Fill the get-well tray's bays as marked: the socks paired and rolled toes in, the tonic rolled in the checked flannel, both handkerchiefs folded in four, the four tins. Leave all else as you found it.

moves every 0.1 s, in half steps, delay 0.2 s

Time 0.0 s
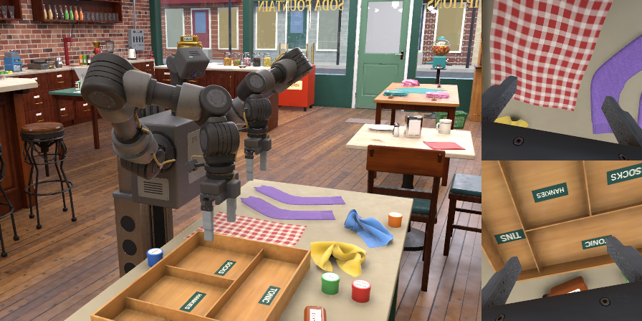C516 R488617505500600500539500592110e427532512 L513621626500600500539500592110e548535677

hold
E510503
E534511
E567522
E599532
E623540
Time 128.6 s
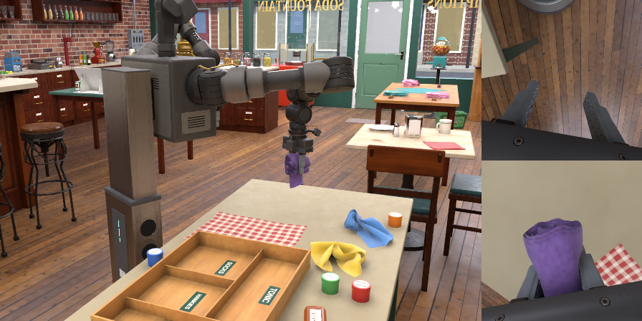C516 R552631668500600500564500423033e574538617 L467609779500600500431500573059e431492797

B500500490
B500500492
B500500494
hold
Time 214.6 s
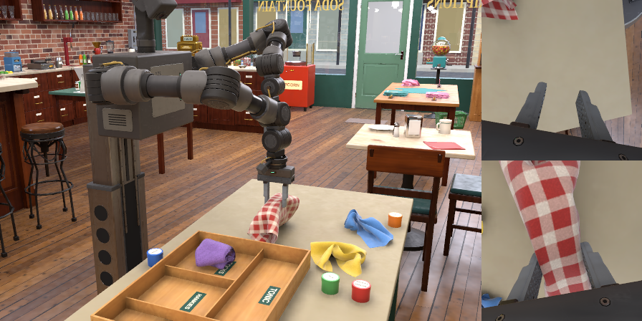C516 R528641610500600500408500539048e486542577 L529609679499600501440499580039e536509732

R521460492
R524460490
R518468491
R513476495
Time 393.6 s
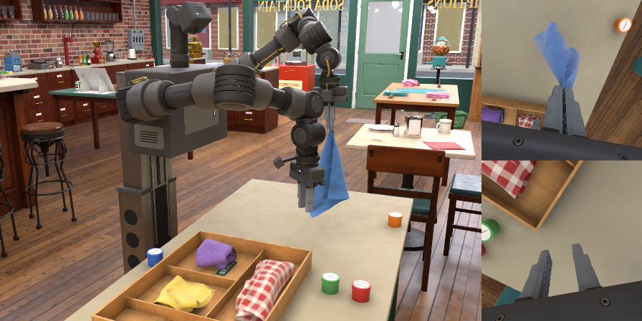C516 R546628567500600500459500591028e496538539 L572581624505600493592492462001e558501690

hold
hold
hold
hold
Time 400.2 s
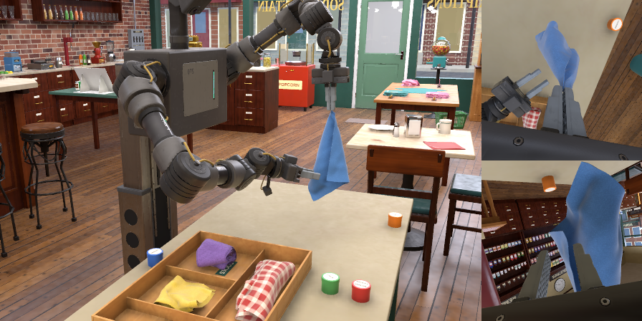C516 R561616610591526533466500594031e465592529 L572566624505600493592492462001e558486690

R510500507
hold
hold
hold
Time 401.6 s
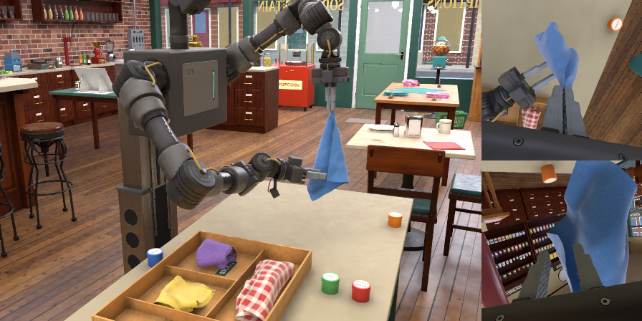C516 R566617613594520529471500596031e468600537 L572566624505600493592492462001e558486690

R525504507
R522506506
R519504506
R512502503
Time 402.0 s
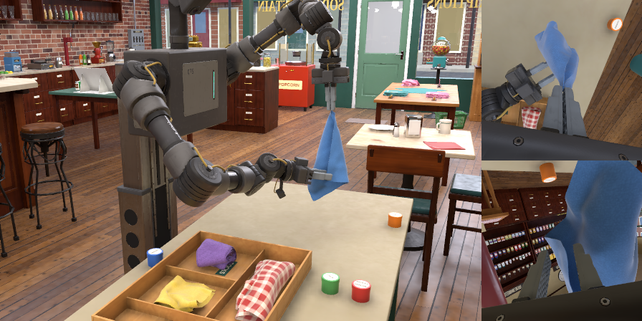C516 R572618615594520529471500596031e473599540 L572566624505600493592492462001e558486690

hold
hold
R500500500
R500500500500500500469
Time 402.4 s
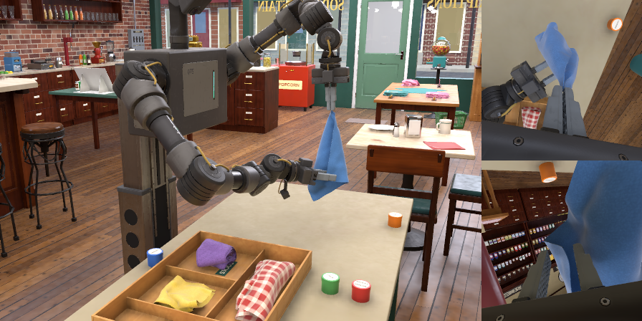C516 R574619615594520529471500596031e474599541 L572566624505600493592492462001e558486690

hold
hold
R500500500
hold
hold
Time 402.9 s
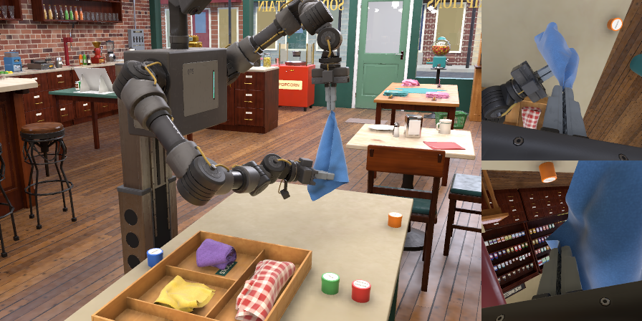C516 R574619615594520529471499596002e474599541 L572566624505600493592492462001e558486690

hold
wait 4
R497498495496494505500 L500502503
R491496487494488512500 L500504503
R485494476493484517500 L501508504
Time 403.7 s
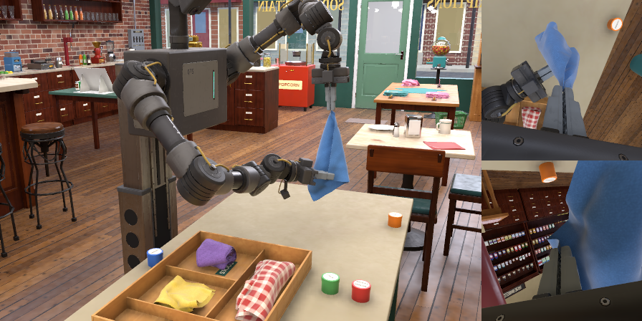C516 R574619615593521529470500595002e474599541 L572566624505600493592492462001e558486690

R482494471491480521500 L499510506
R482492468489478525500 L497512507501500502500
R481490467487478527500 L497514507
R479490468487478527500 L497516507503502500500
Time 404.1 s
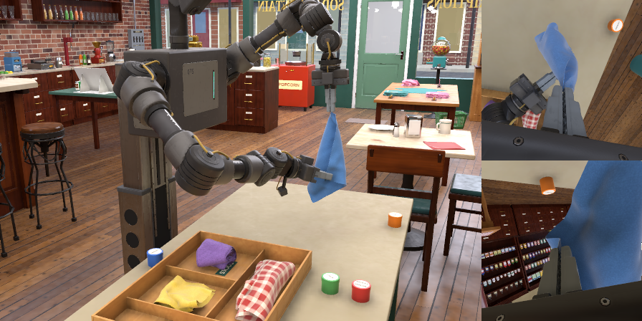C516 R571618610585536540457501590002e475584530 L572568625505600493592493462001e559487691

R478488469486476525500 L497516507
R477486467486476525500 L496516505503500500500
R478486469485476523500e514418482 L493518505
R477484467482478523500e515418487 L492520503502500503500
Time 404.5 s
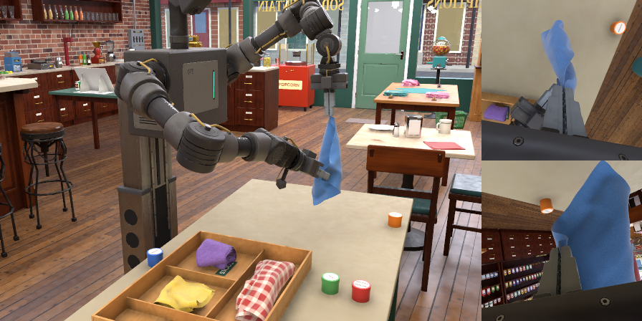C516 R567615604572551547445500584002e476572524 L572571627505600494592493461001e560488691

R475482469482478523500e518420494 L493522505502500503500
R473482470479478522500 L492522506505500504500
R473480470478478521500 L492524506
R473478470478480521500 L491524504504500502500
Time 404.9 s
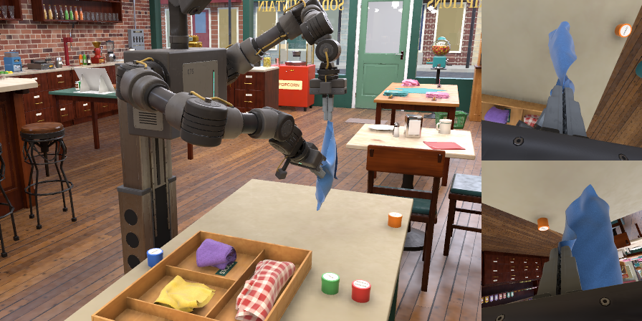C516 R562612597555567550433500574002e478556521 L570575627503600496592496461001e561490690

R473478473478482521500 L489524505502500503500
R473478475475482520500 L489524505502500503500
R474478477474482519500 L489526505502500503500
R476476480474482519500 L489526505
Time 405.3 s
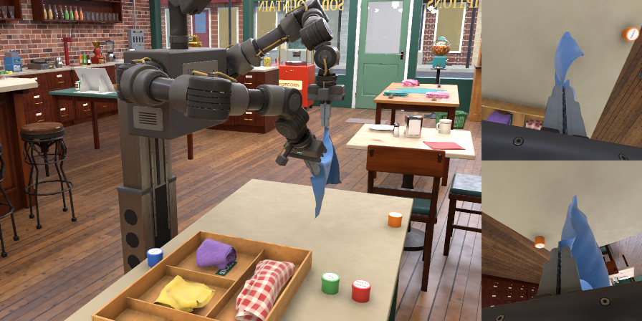C516 R556608591538581544423500564002e482542522 L568580628501600499592499461001e562493689

R474476481475482520500 L489524505
R474476484474484519500 L490524503
R474476484473484517500 L490524503
R473476487473484517500 L487524502
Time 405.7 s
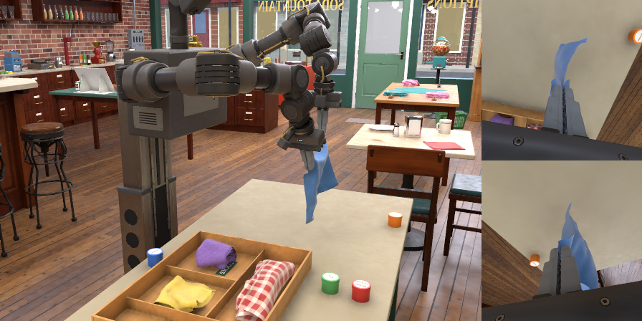C516 R550602586520593531416500554002e488527529 L566586629500600500592500461001e564497688

R475476489472484515500 L487524502
R476476490470484514500e526440553 L486524500e503508493
R477476492470486514500e522434558 L487522499
R481480494477490512500e517444552 L488516501
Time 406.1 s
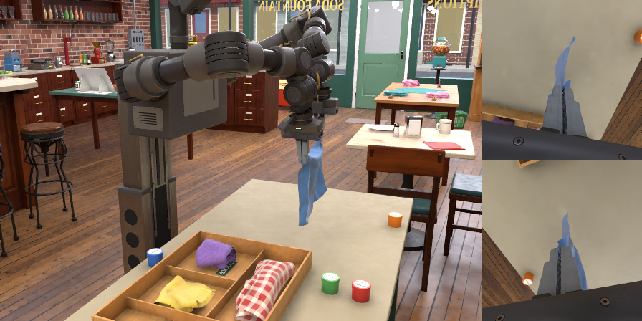C516 R545598584508598516411500545002e492519535 L564591630500600500592500461001e566499688

R486486498483492507500e511462539 L491512501
Re505478521
R496498498497498502500
L499500498
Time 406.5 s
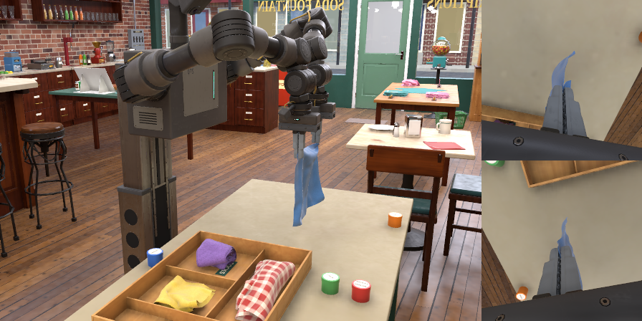C516 R542594583501600500408500539002e495507546 L562594630500600500592500461001e566501687

hold
hold
hold
hold
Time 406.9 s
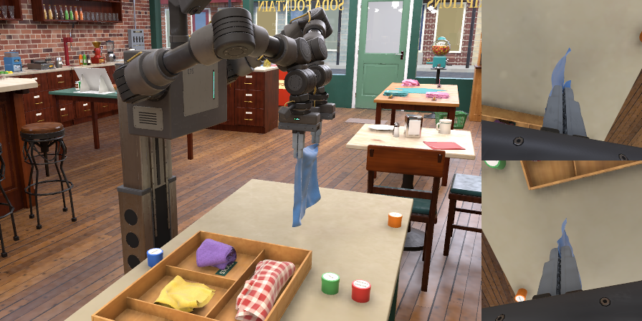C516 R542594583500600500408500539002e496506546 L562594630500600500592500461001e566501687

R500502503
hold
hold
hold
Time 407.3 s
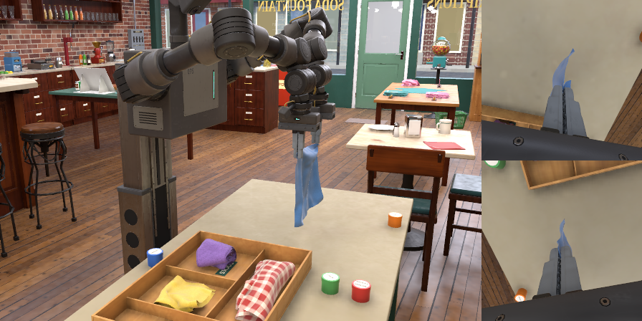C516 R542594583500600500408500539002e496507547 L562594630500600500592500461001e566501687

hold
hold
hold
hold
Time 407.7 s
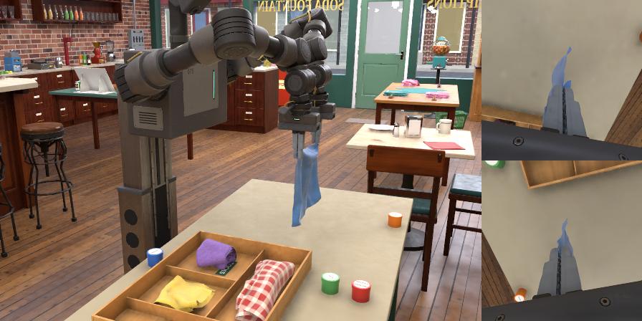C516 R542594583500600500408500539002e496507547 L562594630500600500592500461001e566501687

hold
hold
hold
hold
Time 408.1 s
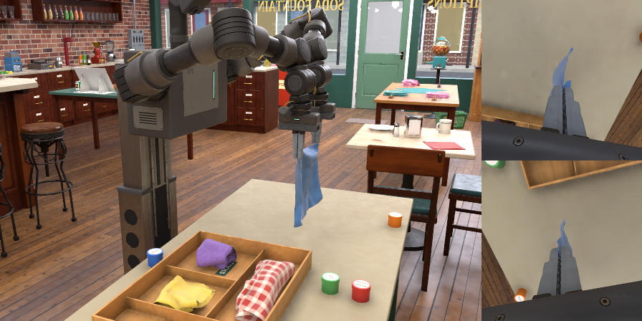C516 R542594583500600500408500539002e496507547 L562594630500600500592500461001e566501687

R514498495e501492509 L514500495
R530496486e504484519 L530502491
R546496479e510488525 L548506485
R557498476e517500527 L559508480
R563500475e522510531 L564512476
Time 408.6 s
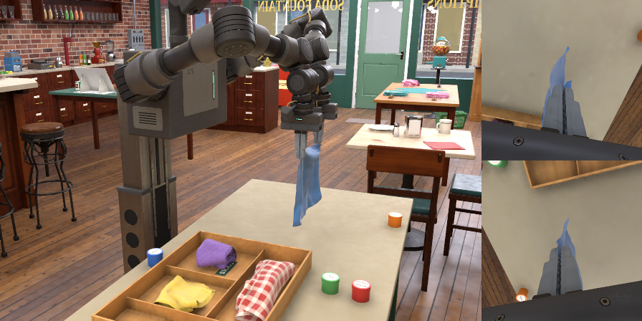C516 R546594581500600500408500539002e497505550 L566594628500600500592500461001e566502686

R562504473e524514534 L563516475
R560514474e525526531 L559520475
R554524479e531538532 L554526479
R532538487e522538516 L532536487
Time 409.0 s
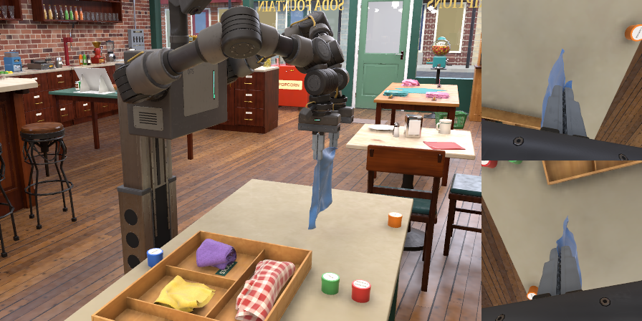C516 R557594576500600501408499539002e501507555 L577597624499600500592501461001e566505681

R508548497 L508546497
R479550508 L479548508
R458544517 L458544517
R448540520 L449540522
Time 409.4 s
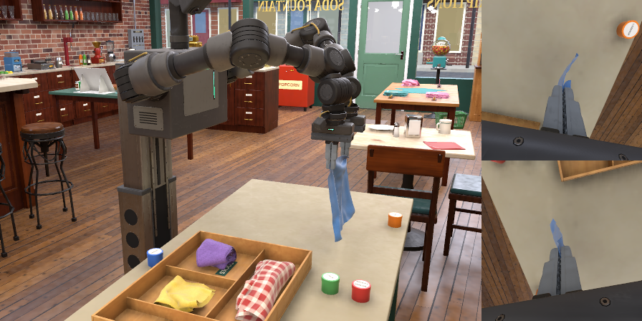C516 R564603574500600500408500539002e505515558 L584605621500600500592500462001e567512677

R449542522 L449540522
R451546521 L451544521
R452546519 L451546521
R452544519 L452546519e506522501
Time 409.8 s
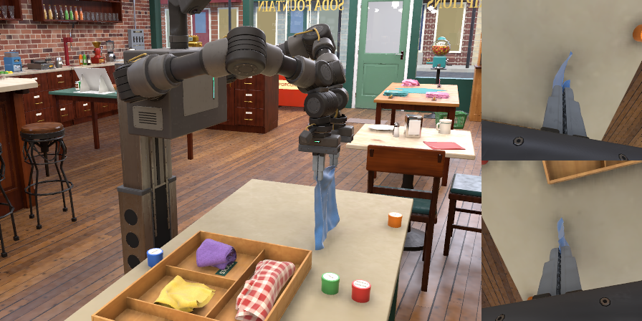C516 R555610577500600500408500539002e503518552 L575613625500600500592499461001e570516680

R451544521e493522480 L451544521
R449544522e496520488 L451544521
R451544521 L451544521
R452546519 L451546521
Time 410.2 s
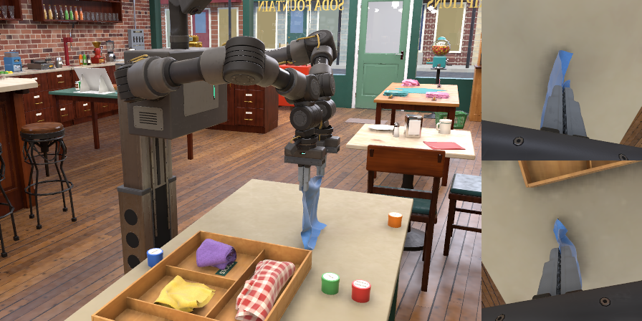C516 R544621582500600500408500539002e502524546 L564624629500600500592500462001e572522681

R452546519 L452544519
R451548521 L452546519
R454544518 L454544518
R462536515 L463536517
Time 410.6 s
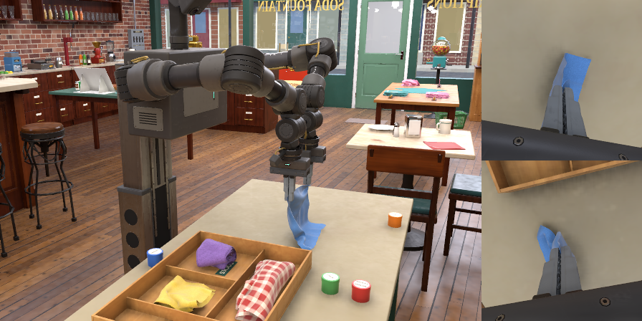C516 R535629586500600500408500539002e501529545 L555632633500600500592500462001e572527680

R474524511 L474524511
R489510505 L487512507
R497504502
hold
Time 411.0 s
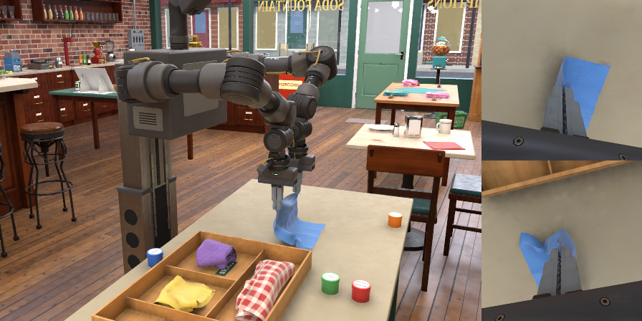C516 R527637589500600500408500539002e502535544 L548639636500600500592500461001e573534679

hold
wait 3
R499498498
hold
hold
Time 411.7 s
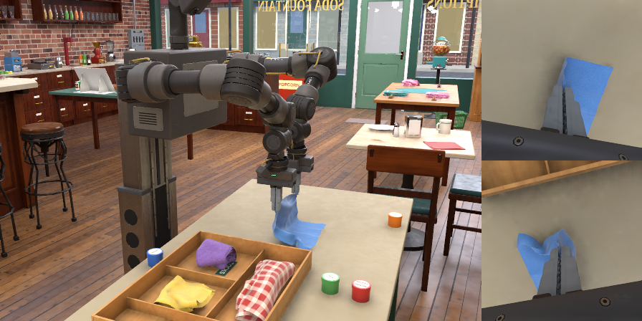C516 R527637589500600500408500539002e502536544 L547640637500600500592500461001e573534679

hold
R508504497 L506502498
R515508494502500503500 L515506494
R524512493503500505500 L523510491
R530516491502500506500 L529514489e498502494
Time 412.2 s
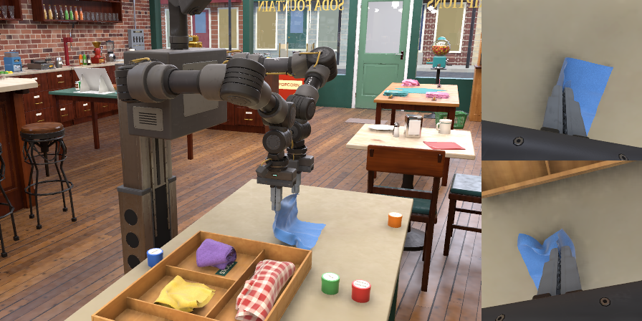C516 R528638589500600500408500539002e502536544 L548640636500600500592500462001e573535679

R532518489503498508500 L532516489e498502494
R532520489503498508500 L530516491e500510500
R530522491503500508500e513518518 L527518490
R530520491503500508500e514516522 L527518490
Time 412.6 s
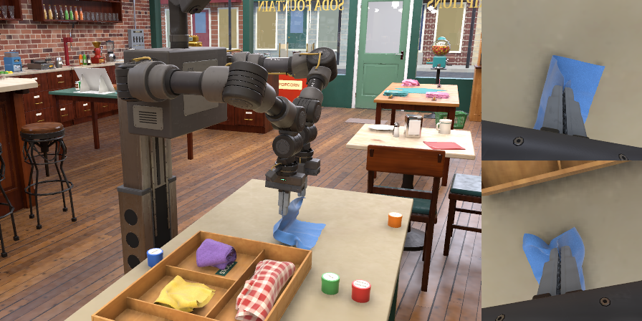C516 R533640587495600502408495538002e503538546 L553643634500600500592500461001e572535678

R529520492503500508500e516514526 L527520490
R525526490503500508500 L526524491e501532502
R526526491503500508500 L526524491e503540505
R526526491503500508500 L524526493e501536502
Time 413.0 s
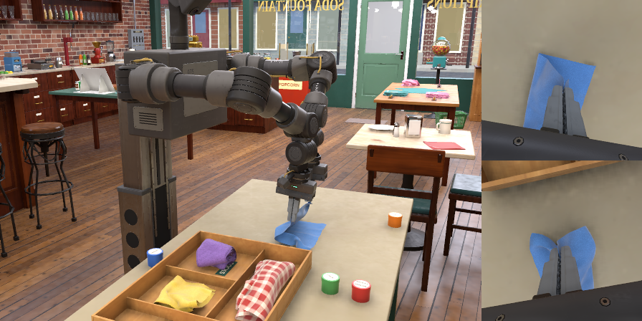C516 R539645585489599505408488538002e506542550 L559647632500600500592500462001e572539678

R524528493504500509500 L524530493
R523528491504500509500 L523528491
R521532492503500508500 L521530492
R520534493503500508500 L520532493
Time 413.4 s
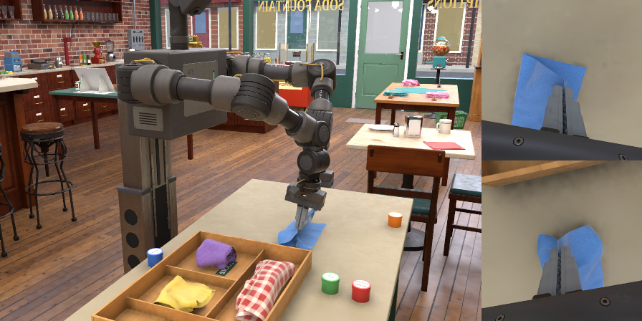C516 R545651583482598508409480538002e510549559 L565653630500600500592500462001e572547678

R515534494503500510500e513554562 L515534494
R509536496504500512500 L509534496
R504538499505500514500 L503534498e494534499
R501534502505500511500 L498534501e496540501
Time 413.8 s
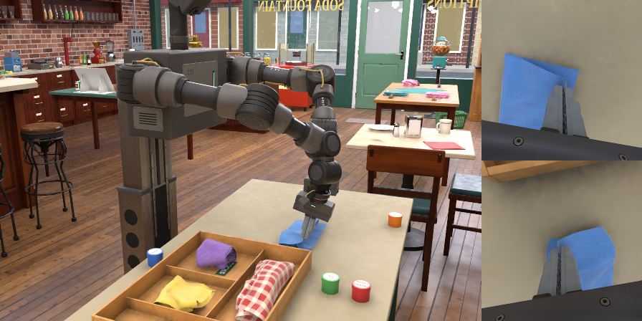C516 R549658581475596511411473537002e512559572 L568660629500600500592500461001e571552676

R501524504 L495528503e497532502
R497516502 L492518503e498520504
L494508502
hold
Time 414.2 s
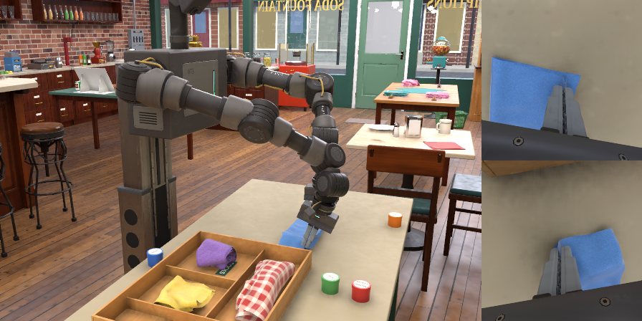C516 R549664581469594514413466536002e513568581 L568666629500600500592500461001e570557676

R499500498
R500500500500500503500
hold
hold
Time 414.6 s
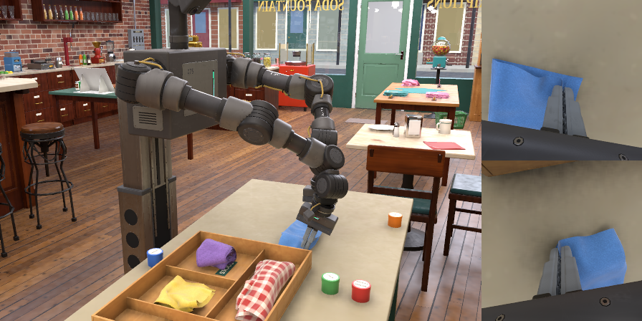C516 R549665581470594514413467536002e512569582 L568667629500600500592500461001e570559677

hold
hold
R499502496498500494510 L500502500500500500510
R501500492496500488513 L500502500500500500511
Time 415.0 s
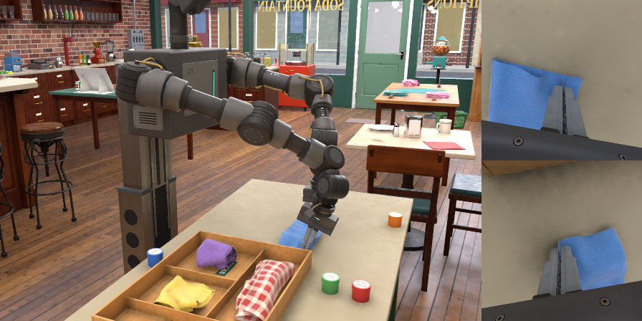C516 R549665581469594513413466536002e512569583 L568667629500600500592500461001e570559677

R507496490494500485500
R513494493494500485512 L499500498500502500512
R512496496493500487500
R512496496496500491506 L498498501500500500507
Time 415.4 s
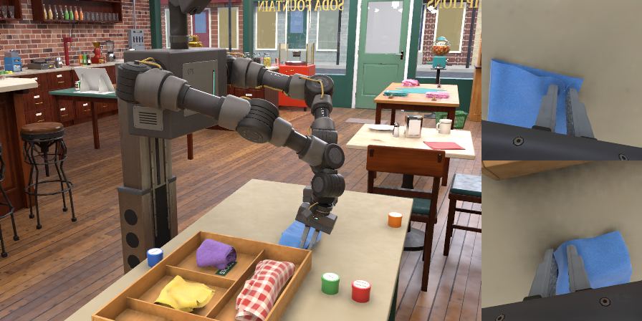C516 R550665580476597510411474537021e512566575 L568667629500600500592500461019e570559677

R512496496497500492500
R510496497498500494500
R508498497499500496500 L502500499
hold
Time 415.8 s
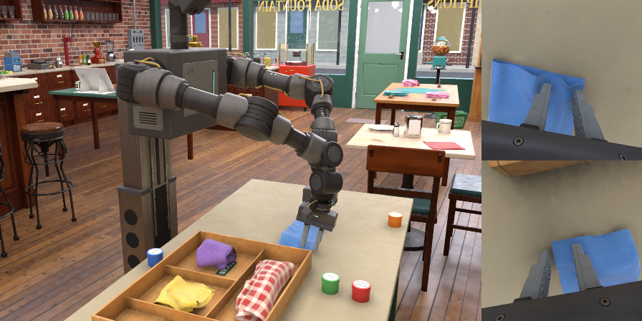C516 R552664579483598507409482538028e511563569 L567667629500600500592500461027e570559677

hold
R498498501499500498500 L498498501500500500503
R500484500497500492500 L498484501
R500468497493500487505 L501466502500500500505
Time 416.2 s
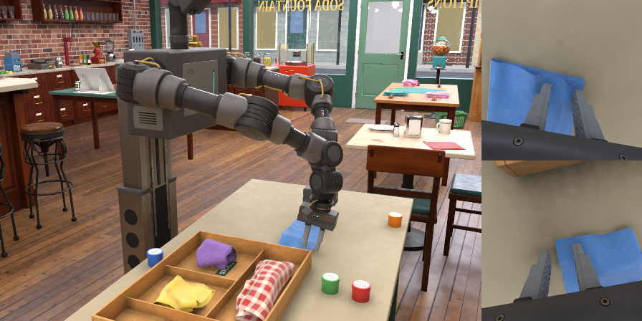C516 R553664579484598507409483538028e511563569 L568667629500600500592500461027e570559677

R500450500494498485500 L502446503
R498444504496494483507 L502436506
R495448511497482485500 L504438517500504500500
R492462516499470491500 L507452524500506500500
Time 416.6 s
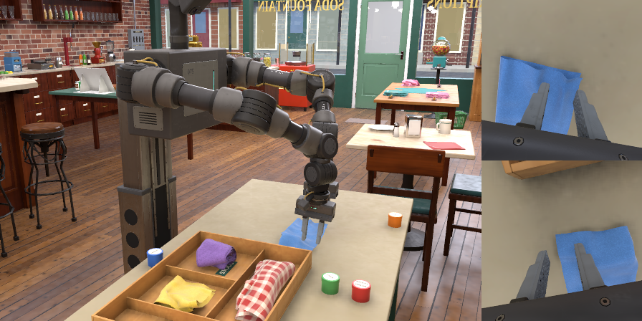C516 R553657579493600503408492537036e509557560 L568659630500600500592500461032e572555679

R490474520499462496500 L510466527501508502500
R492482520499462498500 L511474526501506502500
R492488520499462498500 L510480527500506500500e507472524
R492490520499462498503 L510482527500508500500e508474521
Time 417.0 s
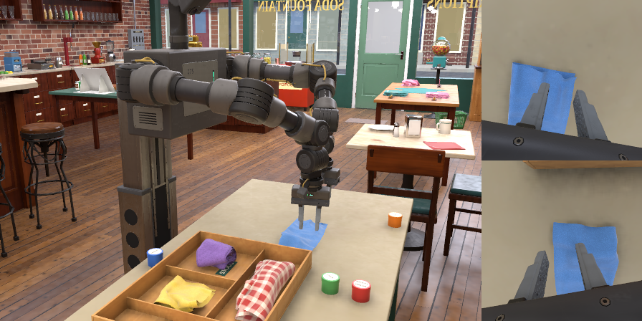C516 R551649583499600501401499514036e507548554 L570649635500600500590500457032e575546686

R491490521500462497500 L510482527500508500500e509480526
R494490522502464499504 L510482527500508500500
R494494522500464500500e509480516 L511482529500508500500
R495496523500462500500e510484517 L511482529500508500503
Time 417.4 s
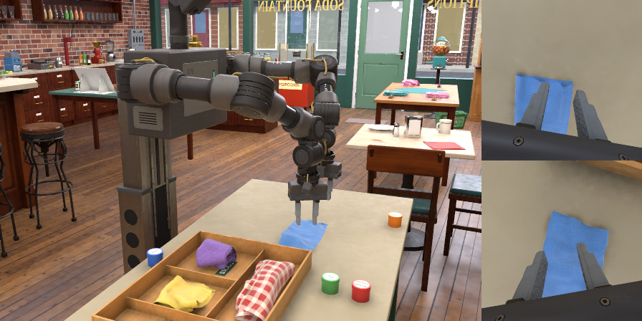C516 R550647586501600500401501490040e508545555 L572646640500600499588500453032e576542689

R495498523500462500500e506490515 L511482526500508500500
R495500523500462500500e507492517 L510480527502508499500
R496500525500462500500 L509480526503508500500
R499498526500464500503 L510480525500510500500
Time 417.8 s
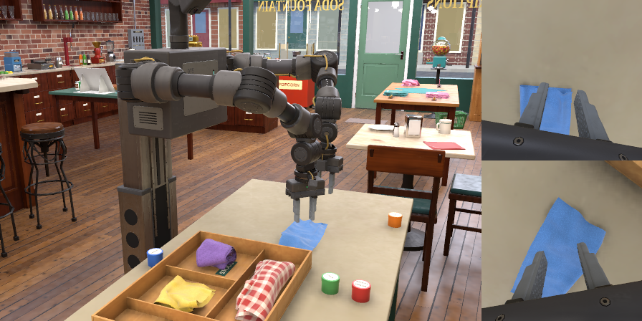C516 R549647591500600501407501464040e509542558 L574642646500600499585500447036e577538695

R499500526500464500500 L510484525500510500500
R499500526500462500500 L511482526500508500500
R500500524500462500500 L510482525500508500500
R501498526499462498500 L509484523500510500503
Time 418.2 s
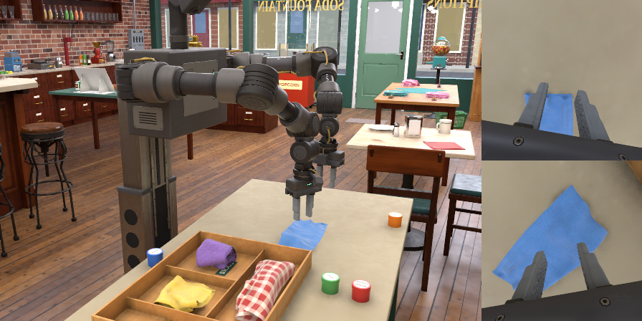C516 R548647596500600500420500440043e511541562 L576638651500600500581500442035e578535701

R501498526499464498500 L509486523500510500500
R500500527500462500500 L509488523500508500504
R503500528500462500500 L509488523500508500500
R504500526500464500500e507506517 L508490521501510502500
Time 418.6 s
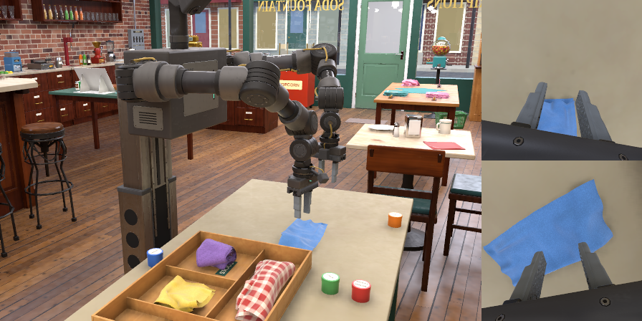C516 R549647602501600500439500421043e513539567 L578635656500600500577500437040e578532706

R504500522500472500500e504514509 L507492517501508502500
R500500514500480500500e501514504 L505496511500504500500
R500500507e502506503 L502498506
L500498503
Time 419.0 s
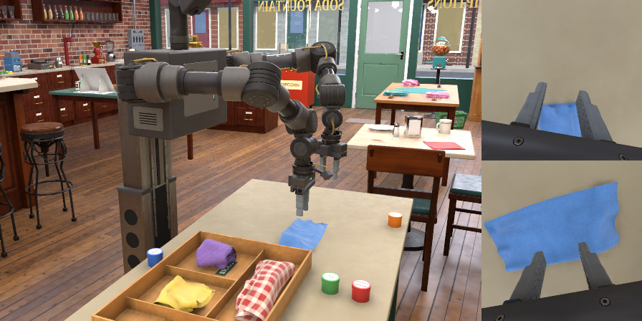C516 R550647607500600500459500409043e514540571 L580633660500600500574500432039e578530710

R500500500500500500500
hold
hold
R501508502
R501518504 L500500500
